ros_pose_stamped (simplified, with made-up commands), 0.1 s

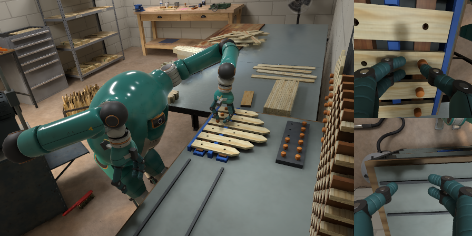R 331 -412 145, 0 0 -100, -4 100 0, 48, tips 0 -33 145, 12 32 147, -12 32 146. L 402 156 69, -10 0 -99, -99 -3 10, 22, tips 0 20 144, 12 -19 146, -12 -19 146. Base. Camera 786 -820 691, -47 73 -50, 86 50 -9
right_pose: {position: {x: 0.3311, y: -0.4120, z: 0.1447}, orientation: {x: -0.020, y: 1.000, z: 0.000, w: 0.001}}
right_gripper: {position: 0.0479}
right_thumb: {thumb_x: 0.0000, thumb_y: -0.0332, thumb_z: 0.1454}
right_index: {index_x: 0.0115, index_y: 0.0317, index_z: 0.1465}
right_middle: {middle_x: -0.0115, middle_y: 0.0318, middle_z: 0.1465}
left_pose: {position: {x: 0.4016, y: 0.1563, z: 0.0692}, orientation: {x: 0.716, y: -0.697, z: -0.037, w: 0.036}}
left_gripper: {position: 0.0219}
left_thumb: {thumb_x: 0.0000, thumb_y: 0.0197, thumb_z: 0.1435}
left_index: {index_x: 0.0115, index_y: -0.0192, index_z: 0.1463}
left_middle: {middle_x: -0.0115, middle_y: -0.0195, middle_z: 0.1463}
base: {forward: 0.0000, left: 0.0000, turn_left: 0.000}

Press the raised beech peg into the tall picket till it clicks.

right_pose: {position: {x: 0.3325, y: -0.4118, z: 0.1446}, orientation: {x: -0.019, y: 1.000, z: 0.000, w: 0.001}}
right_gripper: {position: 0.0477}
right_thumb: {thumb_x: 0.0000, thumb_y: -0.0330, thumb_z: 0.1454}
right_index: {index_x: 0.0115, index_y: 0.0310, index_z: 0.1465}
right_middle: {middle_x: -0.0115, middle_y: 0.0317, middle_z: 0.1465}
left_pose: {position: {x: 0.4028, y: 0.1565, z: 0.0581}, orientation: {x: 0.717, y: -0.696, z: -0.032, w: 0.029}}
left_gripper: {position: 0.0227}
left_thumb: {thumb_x: 0.0000, thumb_y: 0.0207, thumb_z: 0.1466}
left_index: {index_x: 0.0115, index_y: -0.0184, index_z: 0.1463}
left_middle: {middle_x: -0.0115, middle_y: -0.0196, middle_z: 0.1463}
base: {forward: 0.0001, left: 0.0000, turn_left: 0.000}
